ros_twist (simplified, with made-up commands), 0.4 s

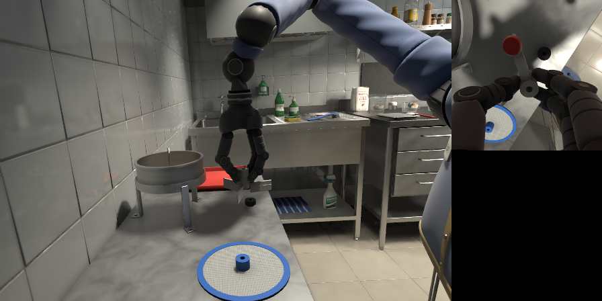R 578 -53 929, 0 0 -100, -69 -72 0, 12, tips 0 -18 176, 15 17 178, -15 16 178. Camera 345 583 1147, 39 -89 -22, -92 -39 -5

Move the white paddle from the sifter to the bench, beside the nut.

twist: {linear: {x: 0.000, y: 0.001, z: -0.114}, angular: {x: -0.01, y: 0.00, z: 0.06}}
gripper: {position: 0.000}
thumb: {thumb_x: 0.000, thumb_y: 0.000, thumb_z: 0.000}
index: {index_x: 0.000, index_y: 0.000, index_z: 0.000}
middle: {middle_x: 0.000, middle_y: 0.000, middle_z: 0.000}
